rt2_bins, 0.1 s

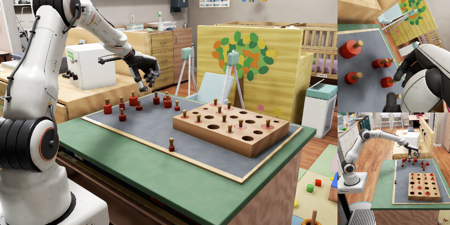R 757 300 118, 19 -31 -93, 94 34 7, 17, tips 24 39 154, 24 94 156, 9 61 105, -14 57 94, -30 55 84. Base. Camera -171 -627 494, 70 62 -35, 65 -76 -3

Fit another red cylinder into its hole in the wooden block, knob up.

0 131 147 127 128 128 139 223 128 128 128 128 128 128 128 128 128 128 128 128 128 128 128 128 128 128
